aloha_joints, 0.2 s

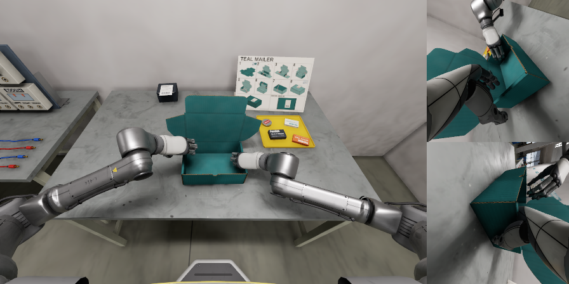R joints 24 50 -61 116 15 -32 -22, 574 -133 32, 69 -1 -72, 2 100 0, 4, tips 19 52 133, 24 72 134, 7 73 134, -11 73 131. L joints 25 48 -46 131 34 -61 -16, 546 134 121, 47 9 -88, -20 98 -1, 69, tips 12 -13 134, 25 -99 135, 6 -96 135, -11 -97 131. Torso joints 794. Base. Head 0 49. Camera 131 1 670, 65 0 -76, 0 -100 0
[0.442, 0.833, -0.807, 2.294, 0.589, -1.068, -0.274, 0.66, 0.012, -0.013, 0.134, 0.025, -0.099, 0.135, 0.006, -0.096, 0.135, -0.011, -0.097, 0.131, 0.418, 0.868, -1.061, 2.025, 0.261, -0.559, -0.380, 0.04, 0.019, 0.052, 0.133, 0.024, 0.072, 0.134, 0.007, 0.073, 0.134, -0.011, 0.073, 0.131, 0.794, 0.000, 0.000, 0.000, 0.000, 0.856]

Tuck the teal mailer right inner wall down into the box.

[0.464, 0.845, -0.747, 2.293, 0.708, -1.118, -0.166, 0.64, 0.012, -0.013, 0.133, 0.025, -0.096, 0.135, 0.007, -0.094, 0.135, -0.011, -0.095, 0.131, 0.358, 0.837, -1.031, 1.994, 0.165, -0.514, -0.403, 0.00, 0.022, 0.082, 0.117, 0.023, 0.062, 0.131, 0.006, 0.068, 0.132, -0.011, 0.071, 0.130, 0.793, 0.000, 0.000, 0.000, 0.002, 0.856]
